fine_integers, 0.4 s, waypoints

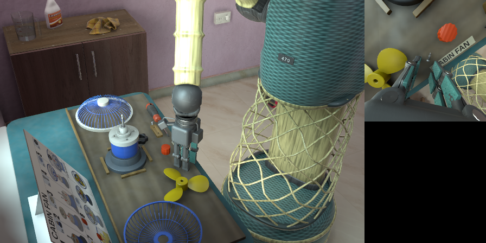R 667 -49 30, -1 0 -100, -98 -18 1, 30. Camera 1384 551 864, -61 -53 -59, -66 75 2
66733,-4923,3001,24046,-20112,-75,3013

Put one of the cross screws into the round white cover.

66747,-4947,2879,24044,-20123,-66,20
